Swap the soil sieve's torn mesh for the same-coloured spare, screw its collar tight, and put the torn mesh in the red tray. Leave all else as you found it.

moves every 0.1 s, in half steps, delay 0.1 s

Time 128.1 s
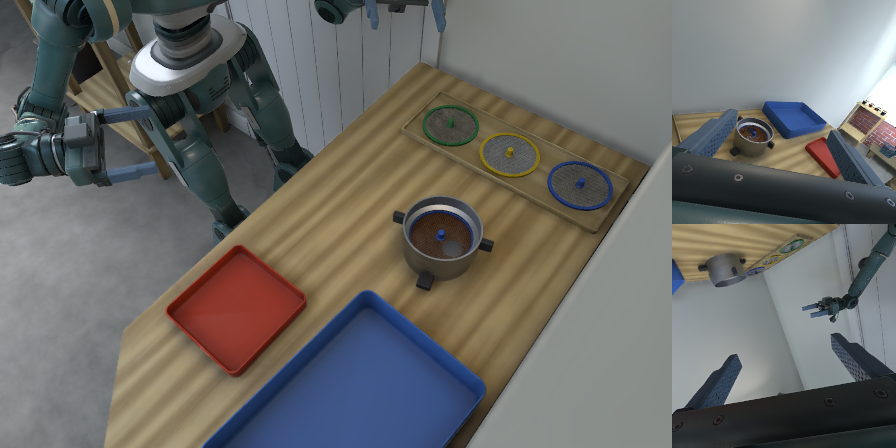C555 R415652404597507523477490597110e337682454 L524640452507510401402483491110e490688550

hold
B501498502
B503492509
B506484517
B509477525
B511472531
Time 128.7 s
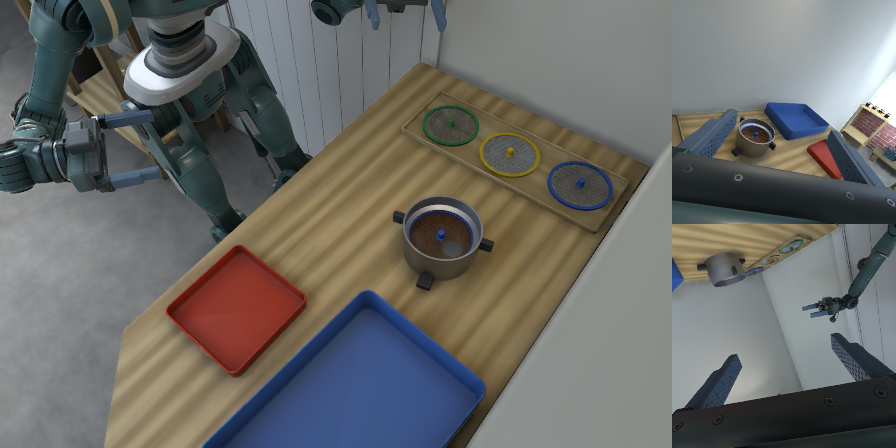C555 R417652400596507527474491596110e337682449 L524640452510510401402483488110e488688549

B512469535
B513468536
B513469535
B511472531
B509477526
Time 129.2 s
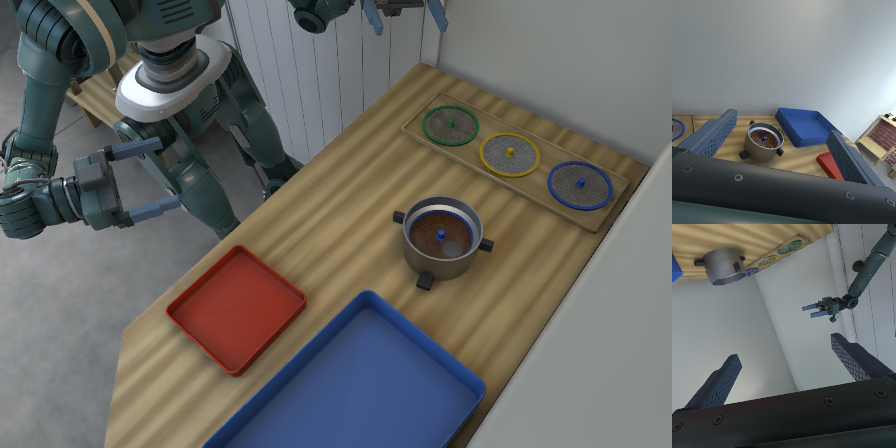C555 R426652384592507539462490592110e341682424 L525640450523511403405483475110e477688541

B506484519
B504492510
hold
hold
hold
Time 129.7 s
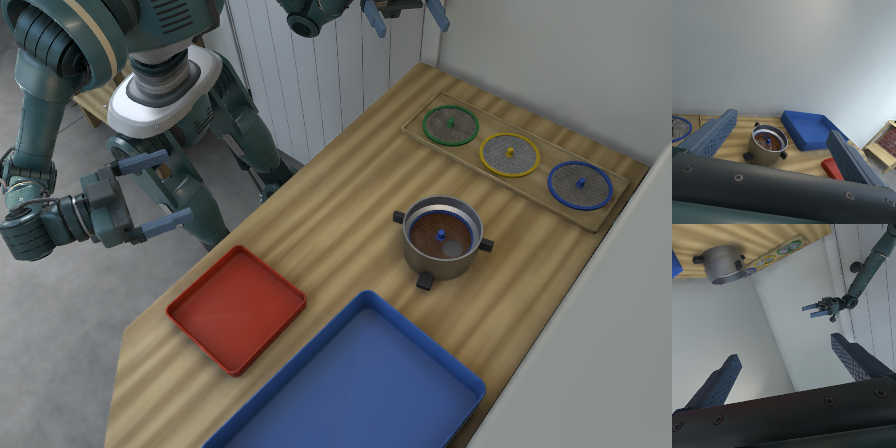C555 R430652379590507543458490590110e343682412 L526640449528511404406483471110e473688538

hold
hold
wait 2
R500508500e500508500 L500508500e500508500
R500524500e500524500 L500524500e500524500
R500540500e500538500 L500540500e500538500
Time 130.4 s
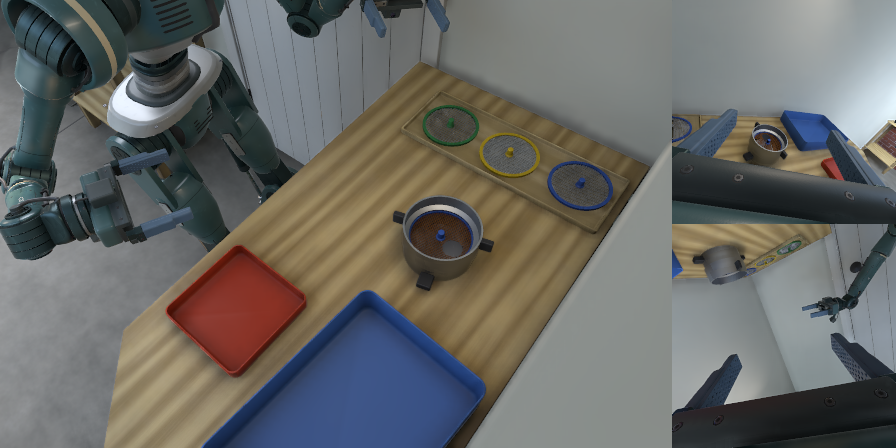C555 R430653380590507543458491590110e343683413 L526640450527510404406483471110e473689538

R500550500e501544503 L500550500e495546502
R500552500e500544504 L500552500e495546502
R500548500e501544503 L500548500e497544501
R500542500e500542500 L500544500e500542500
R500542500e500542500 L500542500e500542500
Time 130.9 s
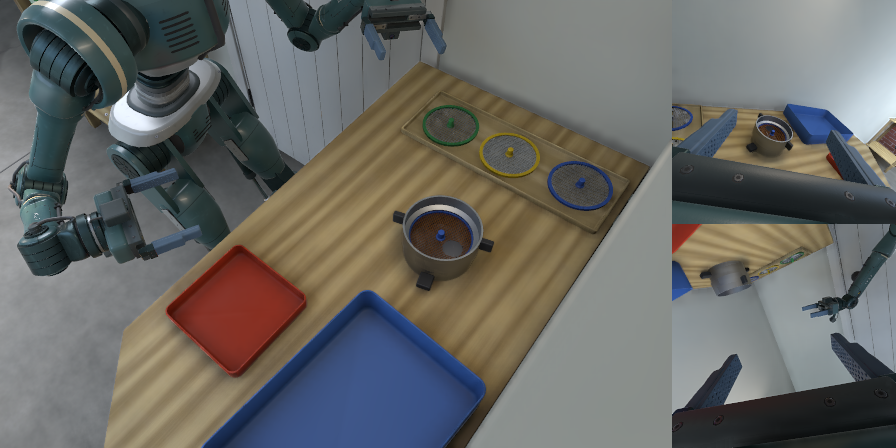C555 R430665380590507543458490590110e343694413 L526653450527510404406483471110e471700538

R500542500e500542500 L500542500e500542500
R500538500e499542497 L500538500e503540499
R501526498e499538491 L500526500e510536496
L500510500
R500502500
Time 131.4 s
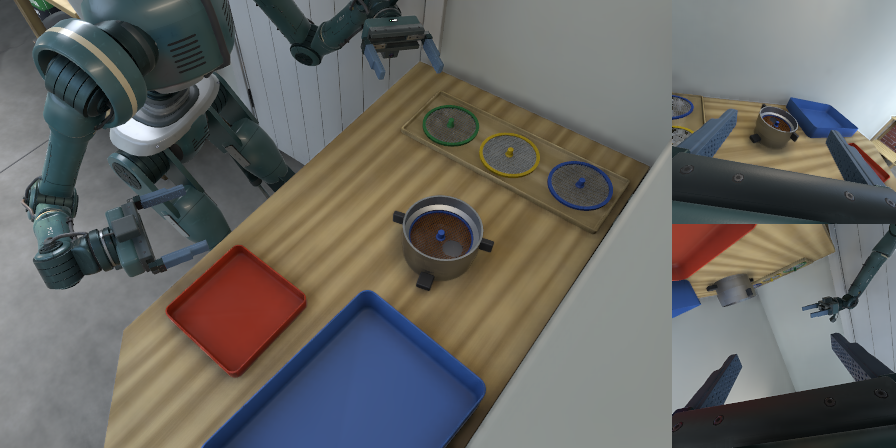C555 R430675379590507543458491590110e343705413 L526663450527510404406483471110e472711538

hold
hold
hold
R512506498503500503460 L503506488503504499460
R529512497510502508460 L508510471505508498460
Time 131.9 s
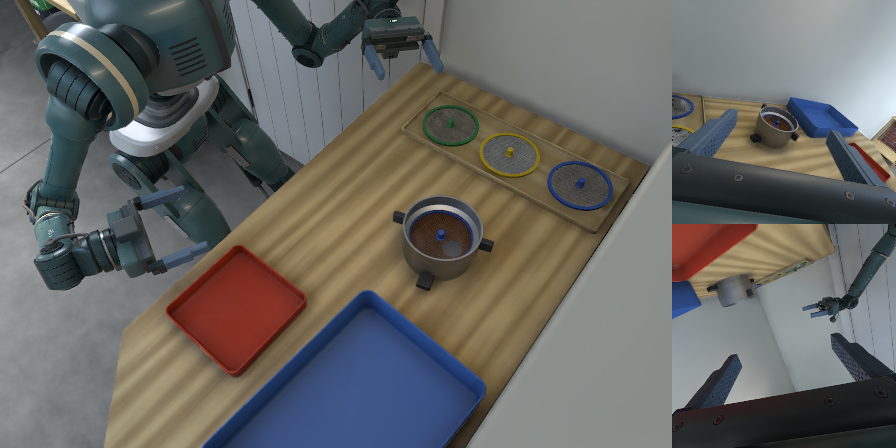C555 R430675379590507543458491590110e343705412 L526663450527510404406483471110e473712538

R554522495517502516460 L514518445508514497460
R575530492523504523460 L517526425510522496460
R595536490529506530460 L523536405514530493466
R611540490535508536460 L525544395517538490500e566460432
R615540490536510543461 L520550400518542488500e564452425
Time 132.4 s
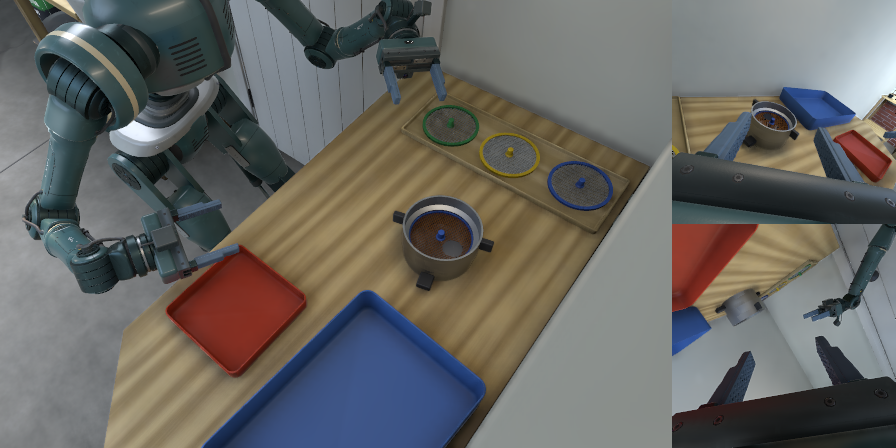C555 R446681378589514542463469588070e347704402 L530668433512518402402488486073e483707530

R612538493535514545500 L516552411518546488500e559444427
R608532496533518546500 L510554435517548490500e552440433
R603528498529520549500 L505554457517550490500e545438439
R596522499528522553500 L499554482515550491500
R591518501526524552500e606472438 L492550503510550491500
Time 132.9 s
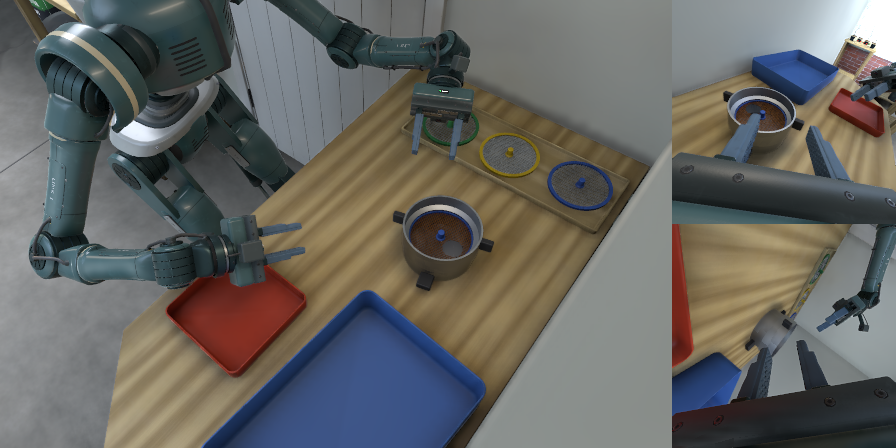C555 R475691376584537540494433574032e362697377 L534682413474534410404498527057e498692511

R588512502522528555500e621478455 L488552519509544493500
R583506505520532556500 L489552526507536494500
R577500509517534557500 L492544525504526495500
R570496510513536557500 L492534518503516497500
R564488512507540560500 L496522509503508499500
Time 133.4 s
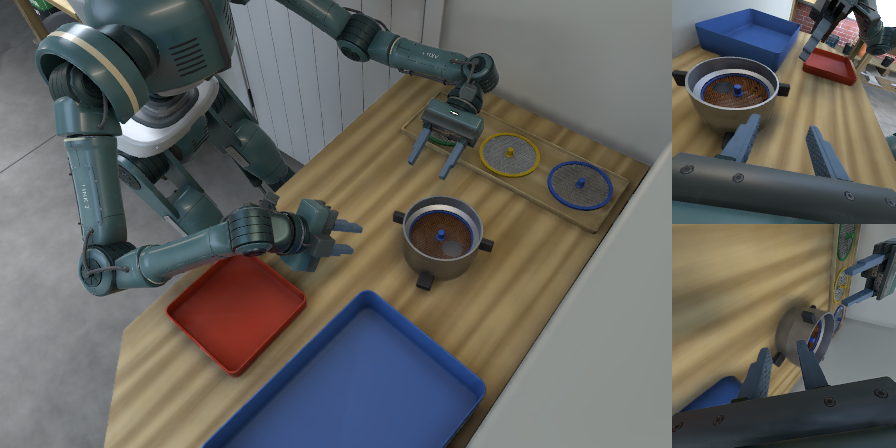C555 R498694377567568531547429553032e394690366 L531695417446543428420500560057e503682504

R557482513503544560500 L499512502
R552476515497548559500
R547474518492548560500
R538474518487546555500e610400538
R530480517485542550500e587392537
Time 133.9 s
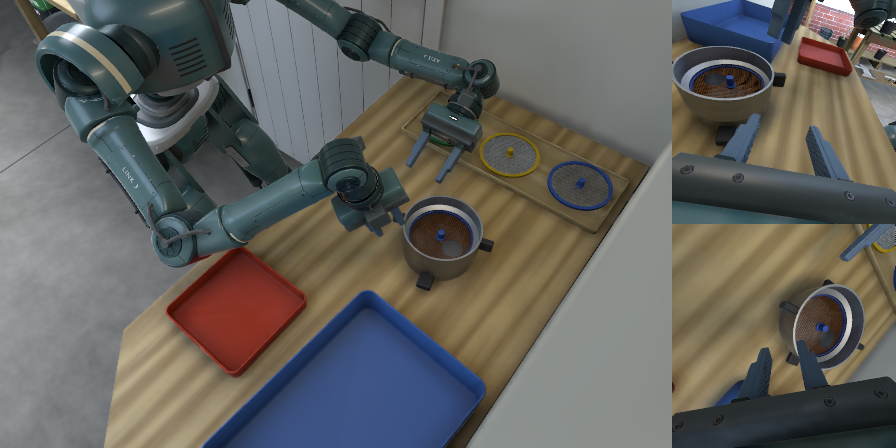C555 R512690381534593515589463526032e431673371 L531699418443544430422500563057e503682503

R520490509486534538500e563414535
R515502506490524524500e543444531
R507512503495512513500e519472517
R502514501498504506500e505488504
R500512500e498500499
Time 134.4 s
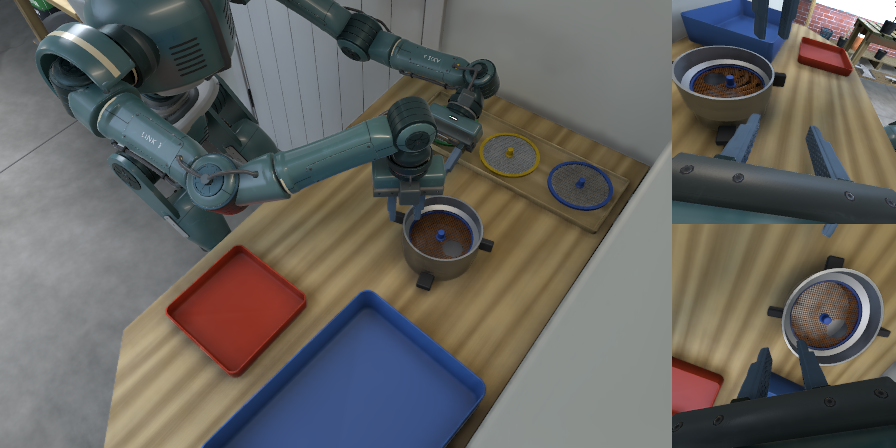C555 R518688384500600500600500497031e446653379 L531699418443544430422500563057e503682503

hold
hold
hold
R499506502
R501512503
R503522503
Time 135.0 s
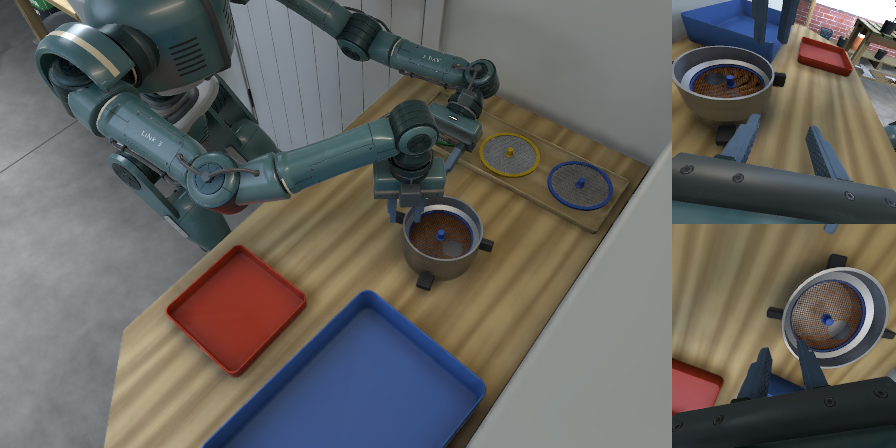C555 R518690384500600500600500497031e446653379 L531699418443544430422500563057e503682503

R502532505501500498500
R502538505
R501540503
R501536503
R499528502
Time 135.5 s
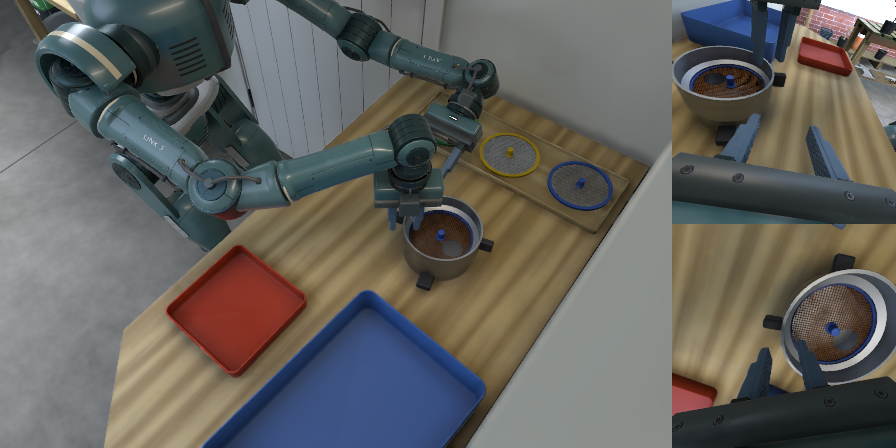C555 R519698385500600500600500497031e446658379 L531699418443544430422500563057e503682503

R500518500
R500512500
hold
hold
hold
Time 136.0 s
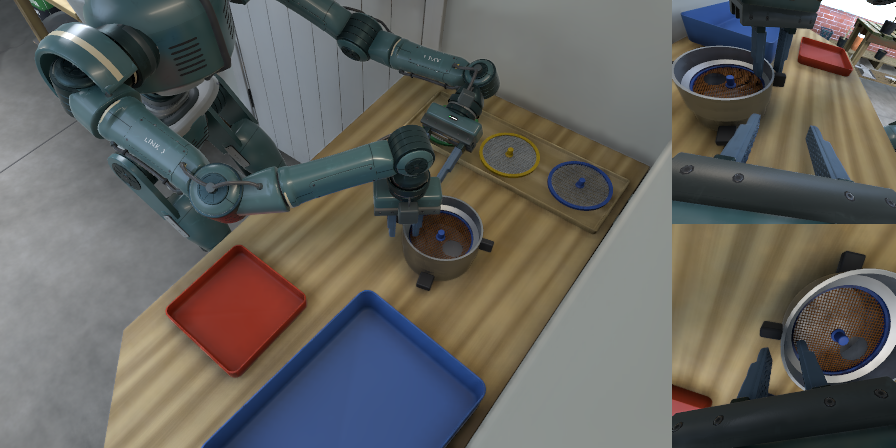C555 R519703386500600500600500497031e445660379 L531699418443544430422500563057e503682503

R500500500502500501468
hold
hold
hold
hold
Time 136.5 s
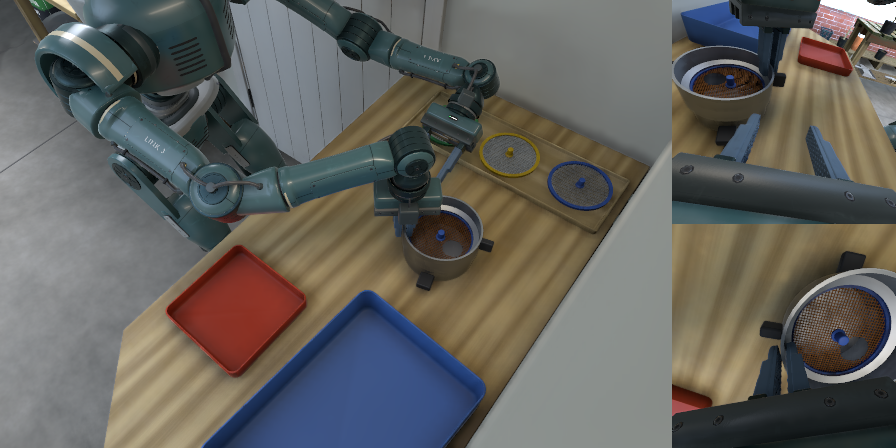C555 R519703386500600501600500497004e445660379 L531699418443544430422500563057e503682503

hold
hold
hold
R493500501500502500500
R484500506500504500500 L498500499
R470500509500506500500
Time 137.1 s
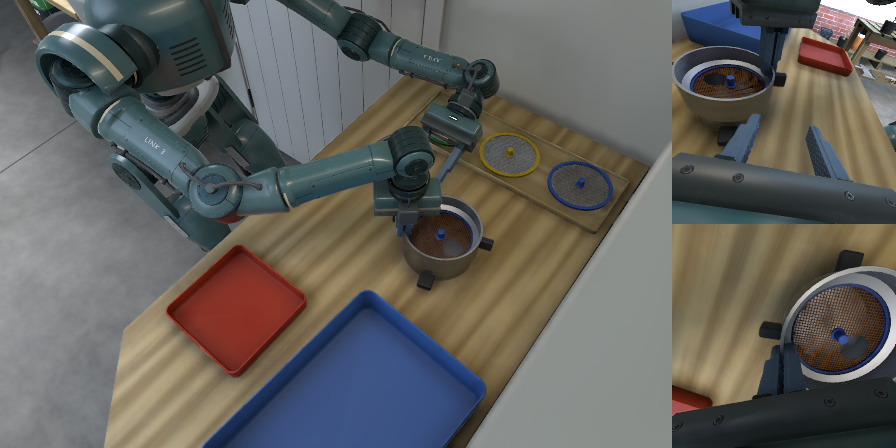C555 R519703386501600501600499496003e445660379 L531699418443544430422500563057e503682503

R456500512500510500500 L496500498
R444500515500512500500e460514461 L495500496
R435500520500514500500e454500455 L493500495
R432500521499516502500e453494456 L493498495
R432500521499516502500e455492462 L495498496
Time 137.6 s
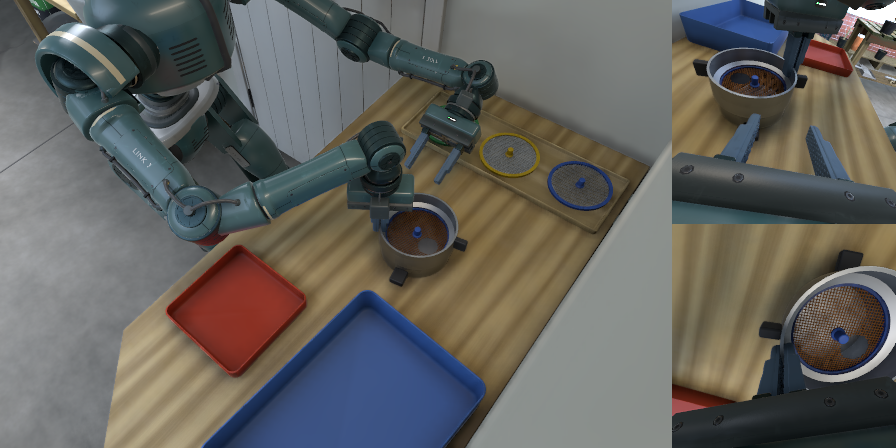C555 R508703389501600501599499488003e435663370 L530699417443544430422500563057e503682503

R440500518500512500500e460490466 L495500496
R451500514500510500500e469494476
R466500509500508500500e479502487 L498502499
R479502509e488502493 L498500499
R490502504500502500500
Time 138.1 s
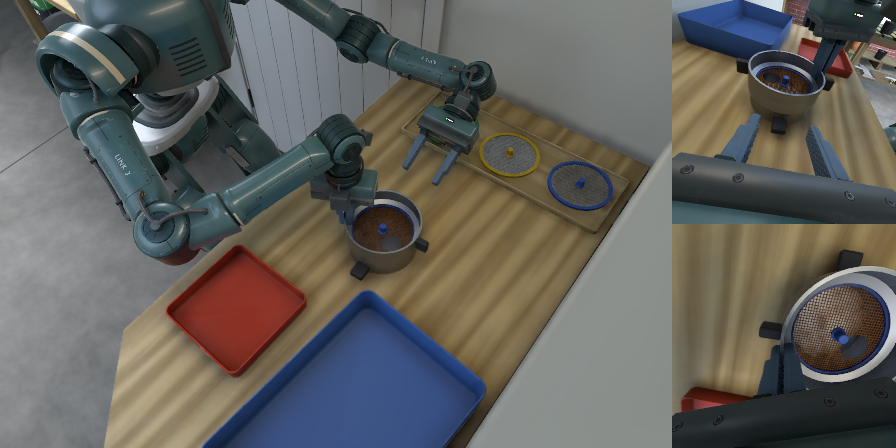C555 R493703394501600501597499476003e425662363 L529698416443544430422500563057e503683503

hold
hold
hold
L499506497500498500500
L493514495
L487528490500498500500
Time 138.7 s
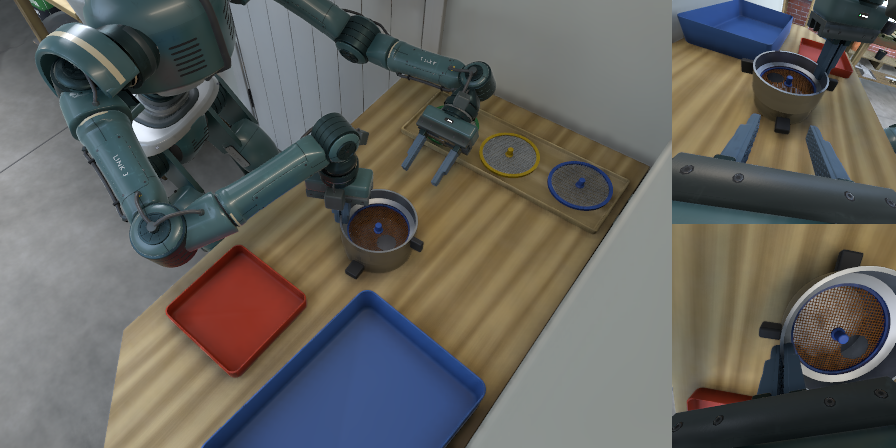C555 R491703395501600501597499475003e425662362 L528699416444544430422500562057e502683503

L482538486500496500500
L479544483500496500500
L478546480498496499500
L477540477498496499500
L478530475
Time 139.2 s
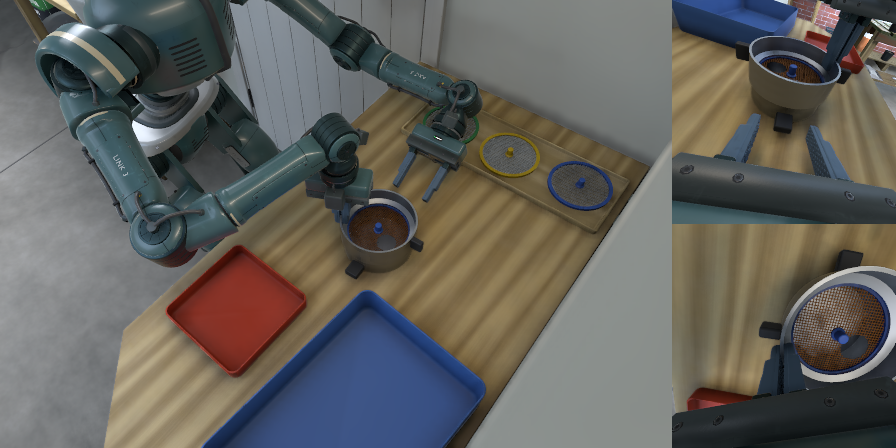C555 R491703395501600501597499475003e425662362 L524707412446544428420500560057e498689503

L481520477
L486514481
L491508485
L495506491
L498502495
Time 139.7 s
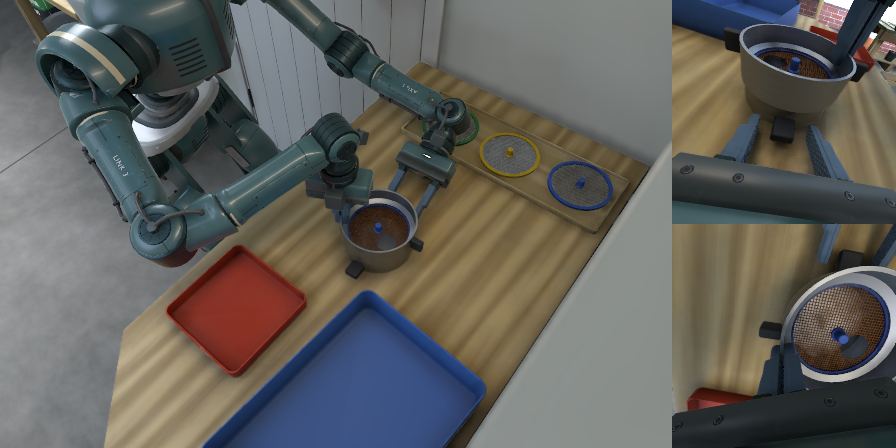C555 R491703395501600501597499475003e425662362 L519714407447543427420500559057e496691500

hold
hold
L500500500500500500460
L500500500500500500460
L500500500500500500460
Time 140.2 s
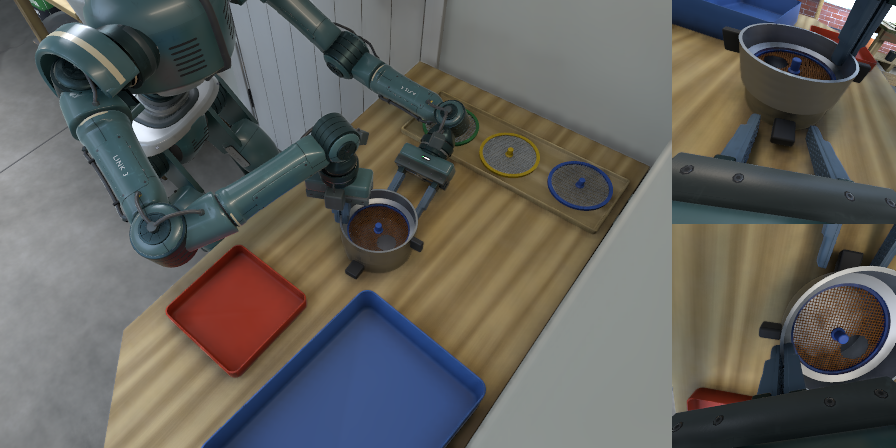C555 R491703395501600501597499475003e425662362 L519714406447543427419501559053e495691500

L500500500500500500460
L500500500500500500465
hold
hold
hold
R500500494500490500500
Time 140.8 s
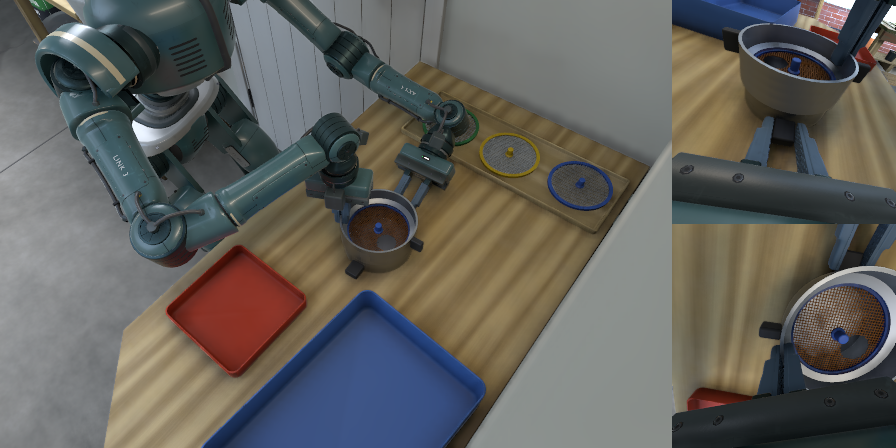C555 R491703395501600501597499475003e425662362 L519714406447543427419501559026e495691500

R499500487500478500500
R499502476500458500500
R500502463499438502500
R504502454499422502500
R510502450500412500500
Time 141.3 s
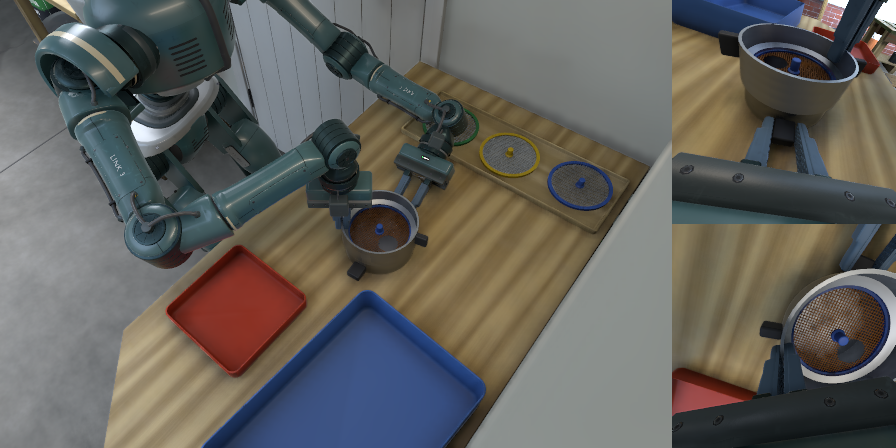C555 R491703390501600501600499500003e423661361 L519714405449543426418501557026e495691501

R518502451500408500500
R528502455500408500500
R536502461499410502500
R542502468499410502500
R548502475499408502500
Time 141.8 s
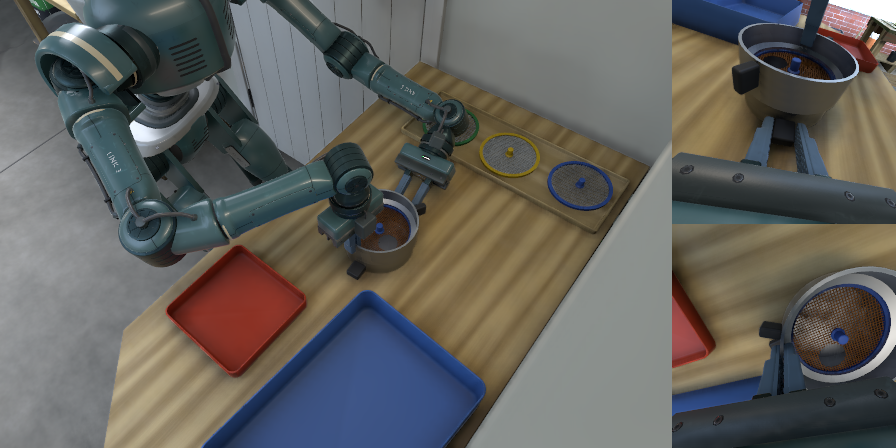C555 R496703378501600500568499573003e424657360 L519714406448543427419501558026e495691500

R551502482501408503500
R551500491501410503500
R552500500499410502500
R553500509499410502500
R549500517499410502500
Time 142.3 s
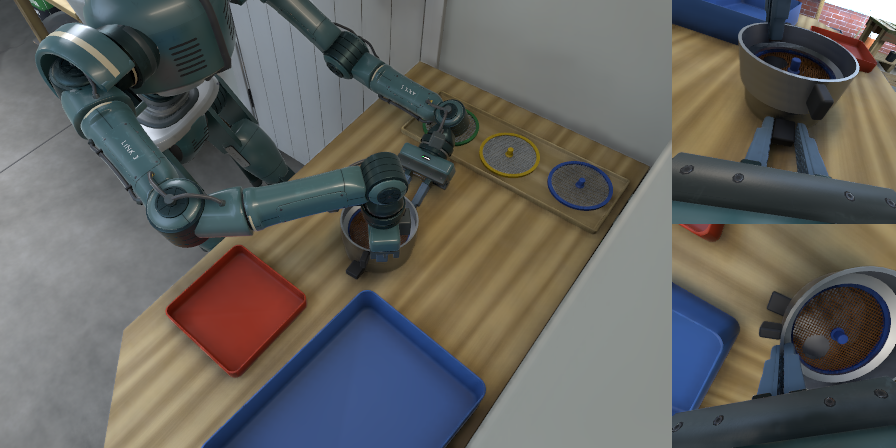C555 R509703373501600501491499600003e435653367 L519714406447543427419501559026e495691500

R546500524499410502500
R543500531499410502500
R538500540499410502500
R530498543499410502500
R521498548499410502500
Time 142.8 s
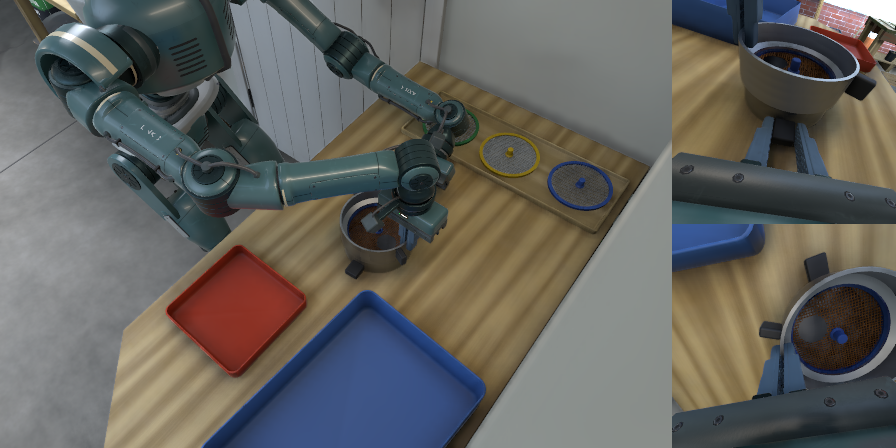C555 R521703380501600501421500561003e446650378 L519714406447543427420501559026e495691500

R513498551497410501500
R504498552497410501500
R496500550499410502500
R488500549499410502500
R480498548499410502500
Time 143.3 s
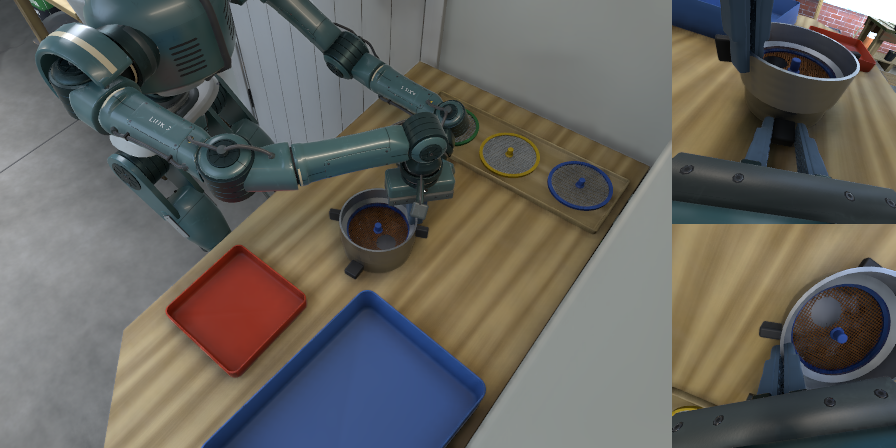C555 R525703394501600501402501482003e450649383 L519714406447543427420501560026e495691500

R471500542499410502500
R463500536497410501500
R457500530499410502500
R454500522499410502500
R449500513499410502500
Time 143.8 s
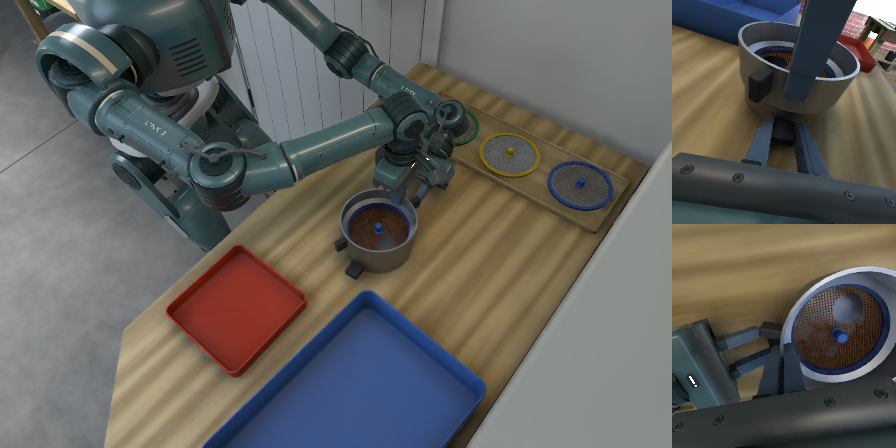C555 R517702405501600501447501415003e447650379 L519714406447543427419501559026e495691500

R448500506500412500500
R452500499499422502500
R458500496499434502500
R470500494499452502500
R480500496499470502500
